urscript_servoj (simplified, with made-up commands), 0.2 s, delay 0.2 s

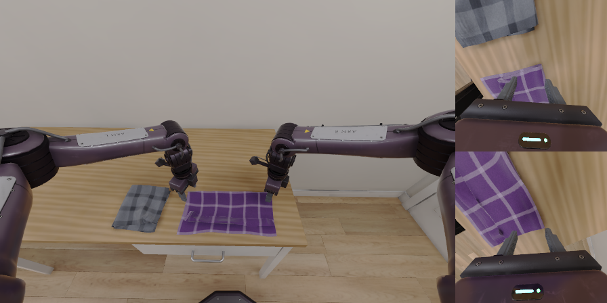R joints 99 32 -121 93 -63 6 -96, 499 -171 881, 0 0 -100, 91 -41 0, 58. L joints 90 32 -108 89 -72 0 33, 503 154 882, -1 0 -100, 92 -40 -1, 59. Torso joints 763. Base. Head 0 45. Camera 138 0 1476, 70 0 -71, 0 -100 0
right: servoj([1.7217, 0.5597, -2.1151, 1.6213, -1.1039, 0.1004, -1.6729])
right: rq_move(120)
left: servoj([1.5673, 0.5636, -1.8838, 1.5536, -1.2574, 0.0036, 0.5795])
left: rq_move(119)
set_torso([0.763])
set_base([0.000, 0.000, 0.0000])
set_head([-0.0017, 0.7859])

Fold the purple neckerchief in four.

right: servoj([1.7132, 0.5177, -2.1627, 1.5220, -1.0558, 0.1567, -1.9416])
right: rq_move(143)
left: servoj([1.5217, 0.5254, -1.8591, 1.4346, -1.2626, 0.0120, 0.7248])
left: rq_move(142)
set_base([0.000, 0.000, -0.0001])
set_head([-0.0006, 0.7856])
